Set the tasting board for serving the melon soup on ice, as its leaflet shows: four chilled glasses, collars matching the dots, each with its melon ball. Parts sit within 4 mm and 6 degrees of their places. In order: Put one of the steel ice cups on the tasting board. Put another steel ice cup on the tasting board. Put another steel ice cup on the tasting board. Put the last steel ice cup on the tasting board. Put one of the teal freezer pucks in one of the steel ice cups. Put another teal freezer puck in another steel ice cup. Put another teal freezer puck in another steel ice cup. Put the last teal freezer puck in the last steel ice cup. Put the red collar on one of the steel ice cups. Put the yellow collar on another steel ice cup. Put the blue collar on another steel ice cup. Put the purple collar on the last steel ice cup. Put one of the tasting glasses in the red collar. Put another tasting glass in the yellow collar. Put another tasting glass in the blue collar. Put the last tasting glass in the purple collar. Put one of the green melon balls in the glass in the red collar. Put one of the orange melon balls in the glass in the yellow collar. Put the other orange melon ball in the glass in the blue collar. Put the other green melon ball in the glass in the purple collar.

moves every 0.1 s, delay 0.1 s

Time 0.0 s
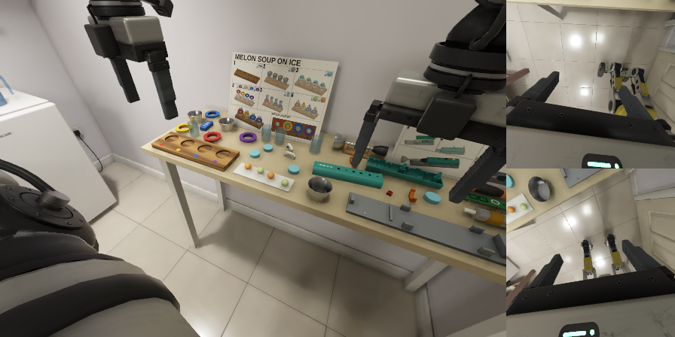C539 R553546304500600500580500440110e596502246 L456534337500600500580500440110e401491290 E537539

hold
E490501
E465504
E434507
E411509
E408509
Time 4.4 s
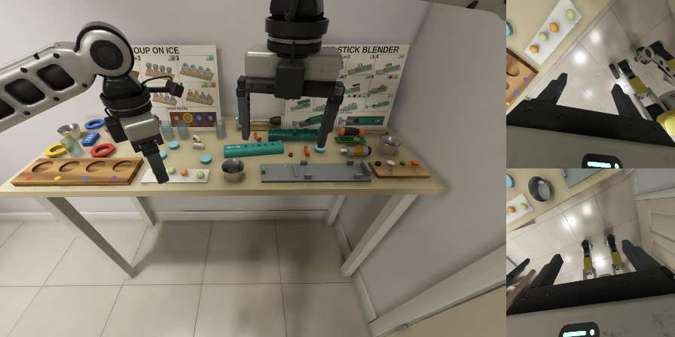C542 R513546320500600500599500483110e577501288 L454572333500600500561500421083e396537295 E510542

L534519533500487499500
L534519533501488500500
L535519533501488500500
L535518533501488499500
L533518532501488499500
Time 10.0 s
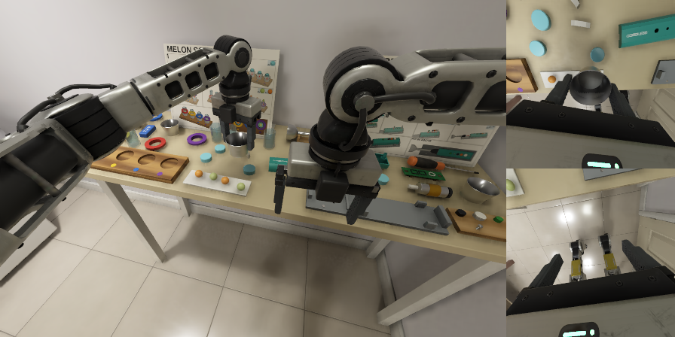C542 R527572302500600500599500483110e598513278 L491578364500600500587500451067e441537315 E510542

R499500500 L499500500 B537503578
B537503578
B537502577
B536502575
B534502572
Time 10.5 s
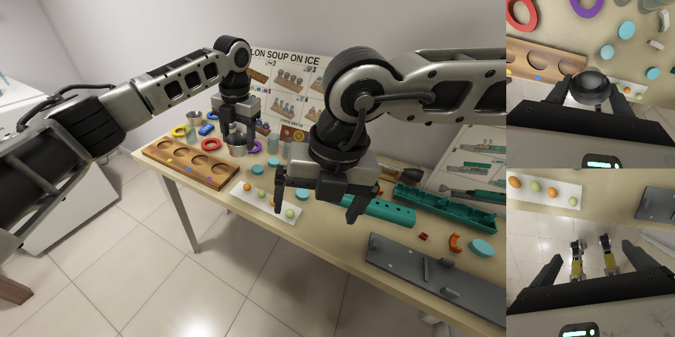C542 R527572302500600500599500483110e596513283 L491578364501600500587499451067e439537315 E510542

B532502567
B529502560
B525502552
L501499500 B521501544
B516500534
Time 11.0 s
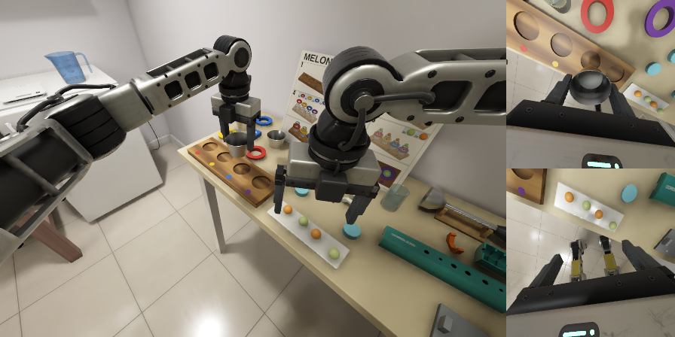C542 R527572302500600500599500483110e597513283 L491579364501600500587499451067e439537315 E510542

B511500524
R501500499 L501500499 B507500514
R501500499 L501500499
hold
hold
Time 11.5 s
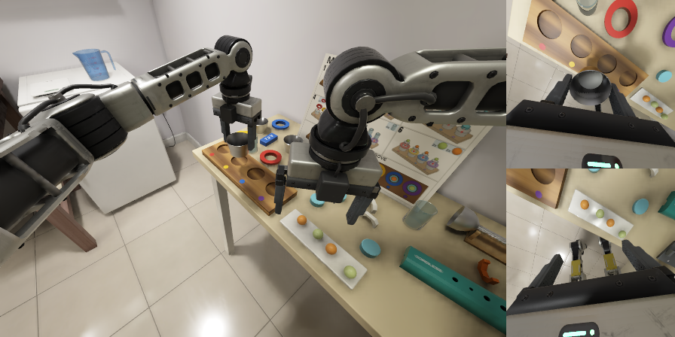C542 R527572302500600500599500483110e597513283 L491579364501600500587499451067e439537315 E510542

hold
hold
hold
L506502499500494500500
L511504498500488500500
L514506497500486500500
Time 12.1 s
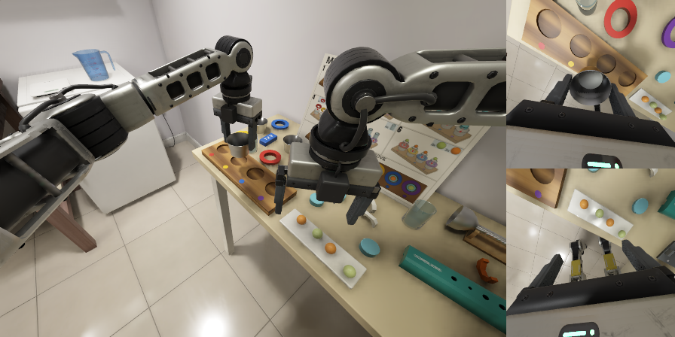C542 R527572302500600500599500483110e597513283 L493579363501600500590499456067e441538315 E510542

L514506497500485500500
L513506498500485500500
L513506498500486500500
L512506497500487500500
L510505498500489500500
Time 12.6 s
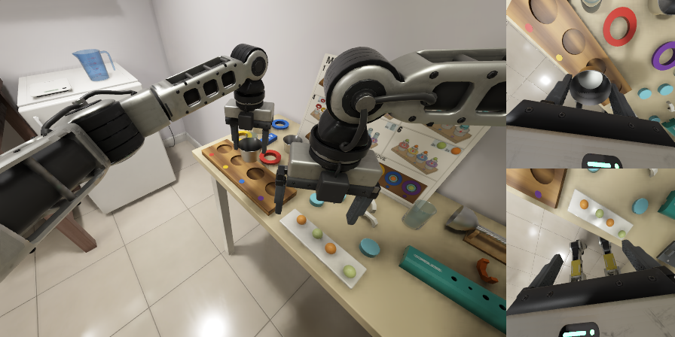C542 R527572302500600500599500483110e597513283 L500583362500600500599500483067e447540315 E510542

L506502499500494500500
L502500500500498500500
hold
hold
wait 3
L500510501
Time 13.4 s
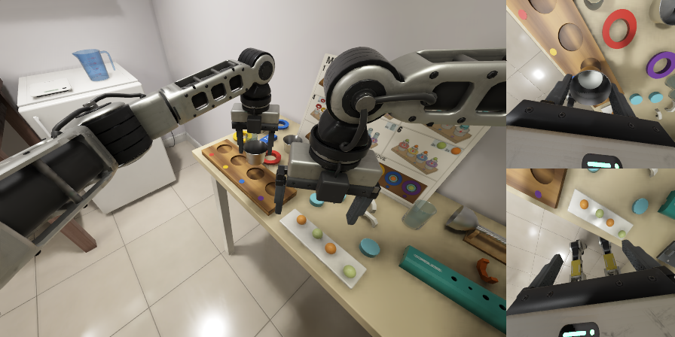C542 R527572302500600500599500483110e597513283 L502584362500600500600500491067e448540315 E510542

L501521501
L501526501
L501524501
L500519500
L500514500
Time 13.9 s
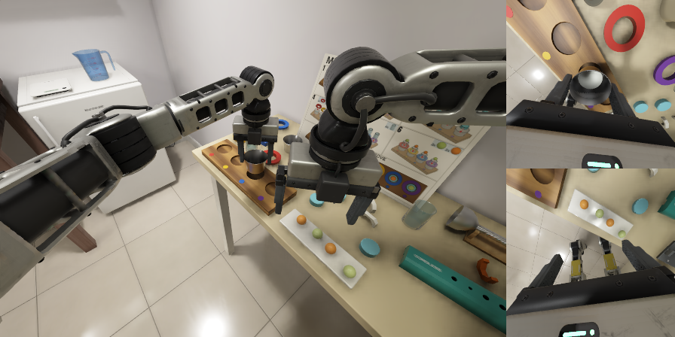C542 R527572302500600500599500483110e597513283 L503595362500600500600500491067e449546314 E510542

L500510500
L500509500
hold
L500501500
hold
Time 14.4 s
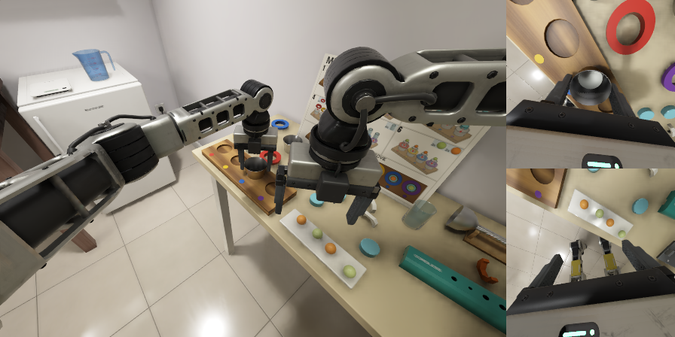C542 R527572302500600500599500483110e597513283 L503599362500600500600500491067e449548314 E510542

hold
L500500500500500500512
hold
hold
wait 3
R512501497500503500473 L500489500
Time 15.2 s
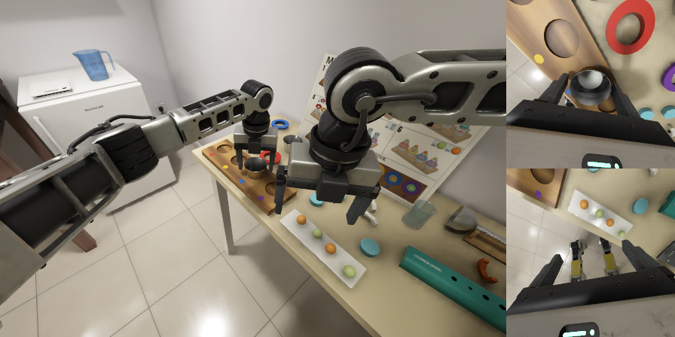C542 R527572302500600500599500483110e597513283 L503599362500600500600500491079e449548314 E510542

R526502494500507500500 L498478500e496487503
R539503491500511500500 L489470502
R546504489500513500500 L478469504
R550505487500514500500 L467474505
R552505485500515500500 L458481506
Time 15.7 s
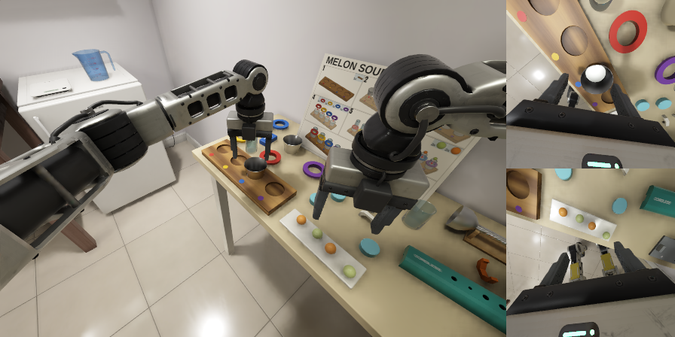C542 R546573298499600500594501466083e615516267 L496586363500600500600500491079e441541315 E510542

R551504483499515499500e532507451 L454486507
R550504482499515499500e527509449 L454487508
R550504481500515499500e523513446 L454487508
R550505480500515500500e518514443 L455486508
R550505479500515500500 L455486508
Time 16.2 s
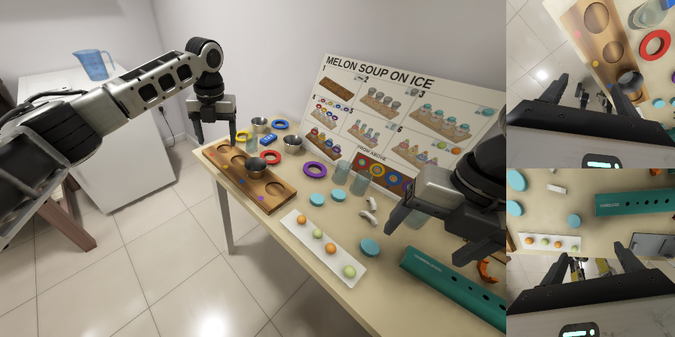C542 R571576289500600500582500443083e628521244 L473579367500600500600500491079e428539313 E510542

R549504477500515499500 L456487507
R548504475499515499500 L461489506
R547504475499516499500 L468490506
R547505474500516500500 L476493504
R546505472500516500500 L484496502
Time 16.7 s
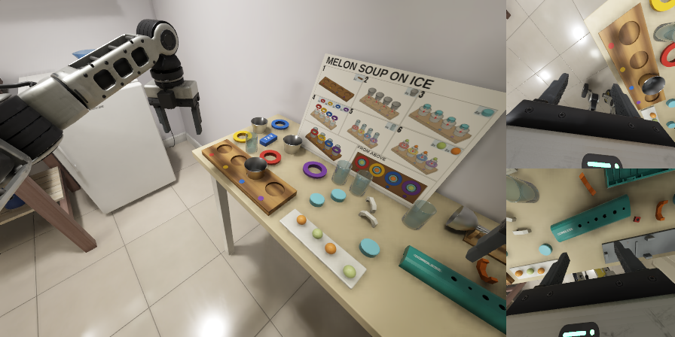C542 R598578277500600500562500421083e631530213 L451572370500600500600500491079e417535309 E510542

R545504470500515499500e486515457 L492498501
R544504469500515499500e484516462 Le499495500
R543504468499516500500e483514465 L500500501
R542504467499516499500e483510469
R541505466500516499500e483501471
